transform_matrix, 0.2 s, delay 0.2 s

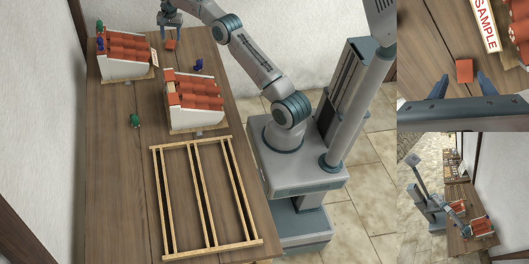R 421 -605 63, 0 1 -100, 95 -32 0, 60. Base. Camera 545 830 1169, -11 -61 -79, -99 17 1
matrix: 0.324 0.946 0.003 0.421 0.946 -0.324 0.012 -0.605 0.013 -0.001 -1.000 0.063; gripper: 0.060
base: 0.000 0.000 0.000

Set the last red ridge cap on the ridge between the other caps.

matrix: 0.323 0.946 0.003 0.421 0.946 -0.323 0.010 -0.606 0.011 0.000 -1.000 0.060
